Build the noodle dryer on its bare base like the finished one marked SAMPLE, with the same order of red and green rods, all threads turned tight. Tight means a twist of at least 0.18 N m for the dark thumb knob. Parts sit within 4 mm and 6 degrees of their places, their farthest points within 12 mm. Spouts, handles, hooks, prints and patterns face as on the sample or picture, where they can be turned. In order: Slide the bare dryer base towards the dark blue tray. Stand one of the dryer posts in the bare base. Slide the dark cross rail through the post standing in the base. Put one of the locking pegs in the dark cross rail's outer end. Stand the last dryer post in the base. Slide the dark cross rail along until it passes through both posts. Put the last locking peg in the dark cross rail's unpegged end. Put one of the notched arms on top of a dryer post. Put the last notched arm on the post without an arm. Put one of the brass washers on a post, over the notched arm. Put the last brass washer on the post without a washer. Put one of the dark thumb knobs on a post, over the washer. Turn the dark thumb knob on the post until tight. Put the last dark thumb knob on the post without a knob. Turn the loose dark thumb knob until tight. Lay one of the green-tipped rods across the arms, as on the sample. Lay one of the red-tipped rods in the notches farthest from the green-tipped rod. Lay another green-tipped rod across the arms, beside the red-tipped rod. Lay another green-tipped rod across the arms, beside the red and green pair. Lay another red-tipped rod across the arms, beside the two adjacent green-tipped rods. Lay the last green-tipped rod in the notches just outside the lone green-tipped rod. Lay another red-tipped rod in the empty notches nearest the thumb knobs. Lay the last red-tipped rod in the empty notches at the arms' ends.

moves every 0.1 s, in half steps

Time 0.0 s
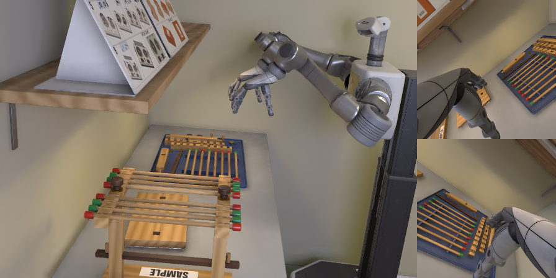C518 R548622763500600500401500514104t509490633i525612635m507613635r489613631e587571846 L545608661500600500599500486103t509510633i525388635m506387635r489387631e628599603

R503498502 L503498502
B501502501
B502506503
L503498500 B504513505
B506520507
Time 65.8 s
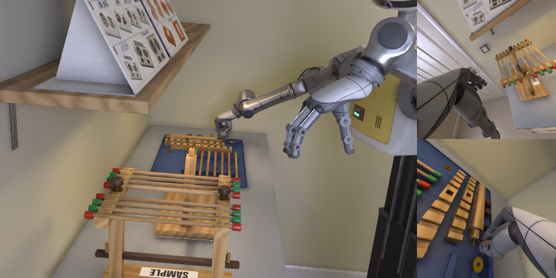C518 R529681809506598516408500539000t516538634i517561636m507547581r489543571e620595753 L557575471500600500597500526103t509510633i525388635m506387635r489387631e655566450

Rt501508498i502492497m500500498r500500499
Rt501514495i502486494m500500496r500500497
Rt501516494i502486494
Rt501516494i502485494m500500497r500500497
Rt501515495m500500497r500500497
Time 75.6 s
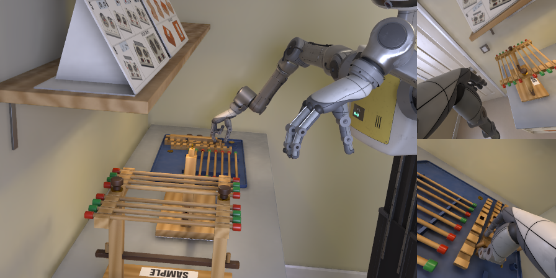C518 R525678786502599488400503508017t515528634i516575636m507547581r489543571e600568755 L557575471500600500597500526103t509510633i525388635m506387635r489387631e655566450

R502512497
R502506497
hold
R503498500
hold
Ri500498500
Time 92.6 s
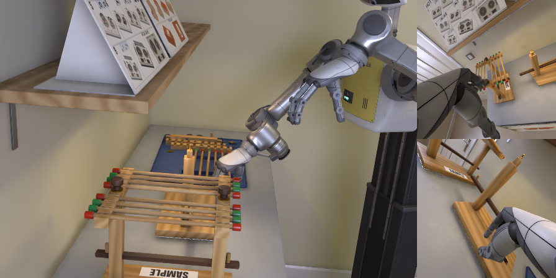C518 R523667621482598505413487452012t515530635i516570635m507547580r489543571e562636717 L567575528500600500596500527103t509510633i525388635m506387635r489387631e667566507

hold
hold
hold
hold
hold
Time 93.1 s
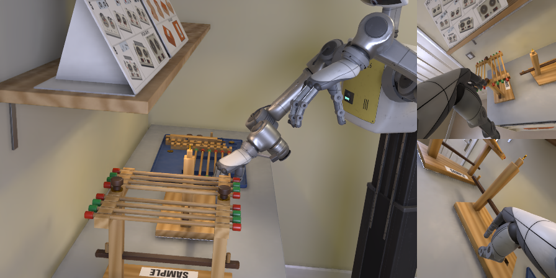C518 R523667620482598506413487452012t515530635i516570635m507547580r489543571e562636717 L568576526500600500596500527103t509510633i525388635m506387635r489387631e667566507

hold
hold
hold
Ri500501501
Rt499494501i500509502m499500507
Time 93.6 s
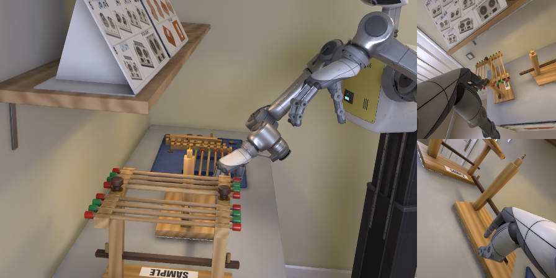C518 R523667620482598506413487452013t515530635i516571636m507547580r489543571e562636717 L568575526500600500596500528103t509510633i525388635m506387635r489387631e667566507

Rt497481502i501520502m498509529
Rt495468500i504532500m497536549
Rt495467497i508530498m500560544
Ri507520497m501548523
Ri505508498m503528504
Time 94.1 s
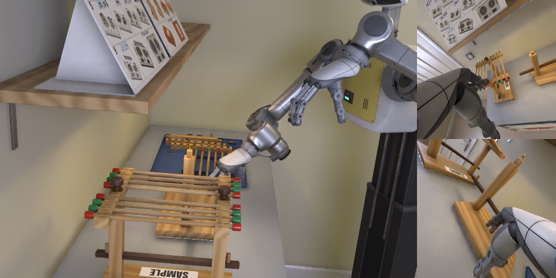C518 R523667620482598506413487452096t509493634i524610636m505600635r489543571e562636717 L568575527500600500596500527103t509510633i525388635m506387635r489387631e667566507

Ri502503499m501513500
Rm501508500
hold
R500498510500502500500t501505501i500496501m500496500
R497498528498508499500t501509501i500492501m500492500
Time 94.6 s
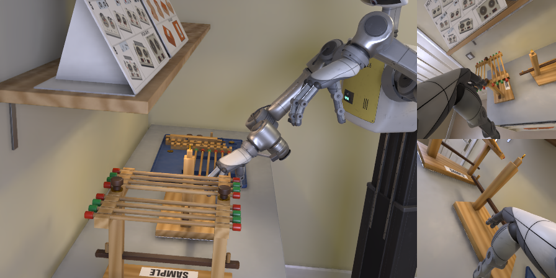C518 R523667621482598506413487452104t509491633i525611635m507612635r489543571e562636717 L568575527500600500596500527103t509510633i525388635m506387635r489387631e667566507

R493498550497516498500t502511501i500490501m500490500
R490500575495524496500t502510500i500490500m500490500
R487500592495530496500t502510500i500490500m500489500e520512554
R483500604494534498500t502510500i500491499m500489500e522510561
R481500610492538497500t502510500i500491500m500489500e527510562
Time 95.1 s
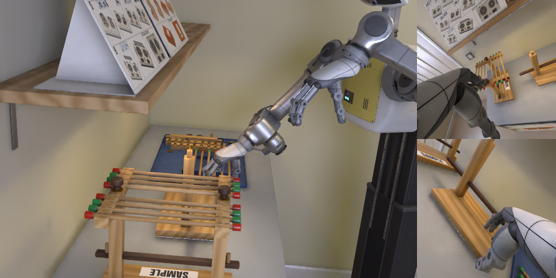C518 R520667640486599505404488473070t512509634i525594636m507594635r489543571e567639730 L568575527500600500596500527103t509510633i525388635m506387635r489387631e667566507

R483500614494538495500t502510500i500490500m500489500e529510561
R483500614495538496500t502510500i500490500m500489500e531506560
R483500614495538496500t501509500i500489500m500489500e530504557
R483500614495538496500t501508500i500495500m500495500e530502557
R483502614494538498500t500502500i500495500m500496500e531502555
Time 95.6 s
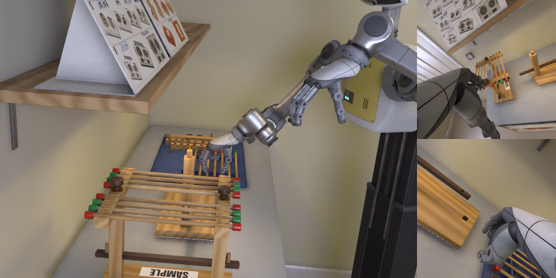C518 R515668669491600502401491507039t514523634i525579636m507578636r489543571e576641747 L568575527500600500596500527103t509510633i525388635m506387635r489387631e667566507

R483502614494538498500t500502500i500497500e533498554
R483500614494538498500t500504499i500495499m500496499e532496551
R483500614496538499500t500499500i500499500m500499500e532494548
R483500614497538500500t500500501m500501500e530494544
R482500613494536501500t500499500m500501500e529494541
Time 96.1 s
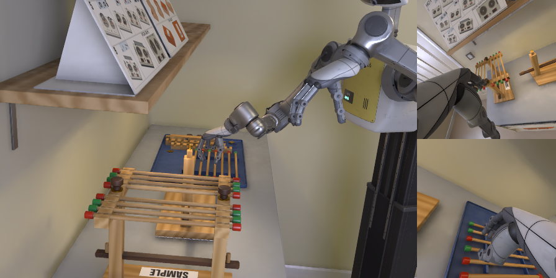C518 R511668699493600499409494541035t514525634i525576636m507575635r489543571e585640761 L568575527500600500596500527103t509510633i525388635m506387635r489387631e667566507

R482500613494536501500t500501500e530494540
R483502614496536502500e528492536
R483500614496538502500e525490533
R484502613496538502500e522490531
R484500613496536502500e520490527
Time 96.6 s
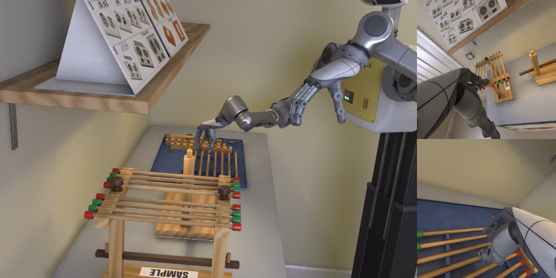C518 R506668728491600496428496569034t514525634i525576636m507576635r489543571e593637771 L568575527500600500596500527103t509510633i525388635m506387635r489387631e667566507

R484500613498536503500e518490523
R484500613498536503500e513490519
R486500611498536503500e510490517
R486502611498536503500e507492515 L503498502
R484500613496538505500e501490513
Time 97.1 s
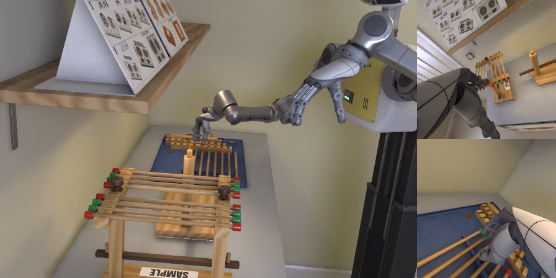C518 R501669757487599496454498589034t514525634i525576636m507576635r489543571e598635777 L568575527500600500596500527103t509510633i525388635m506387635r489387631e667566507

R484500613498538506500e497490510
R486500611499536504500e493488510
R486500611499534504500e488488506
R485500608498534506500e484488505
R486500601500534507500e479488502
